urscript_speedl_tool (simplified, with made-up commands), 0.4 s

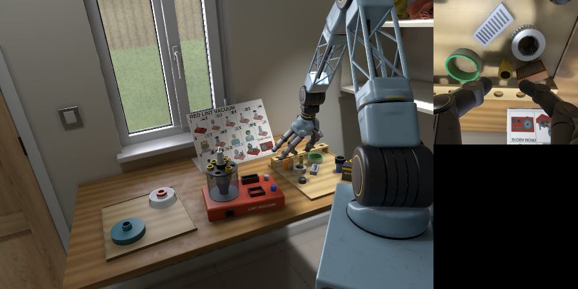R 326 601 1233, -8 97 24, -95 0 -32, 40, tips 0 -33 176, 30 125 157, 0 31 178, -30 125 157. Base. Camera 699, -4 40 92, 99 10 0

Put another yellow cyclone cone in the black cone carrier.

speedl(in_tool([0.008, -0.004, 0.033, 0.00, 0.00, 0.00]), a=5)
rq_move(188)
set_thumb([0.000, 0.000, 0.000])
set_index([0.000, 0.000, 0.000])
set_middle([0.000, 0.000, 0.000])
set_ring([0.000, 0.000, 0.000])
set_base([0.000, 0.000, 0.000])
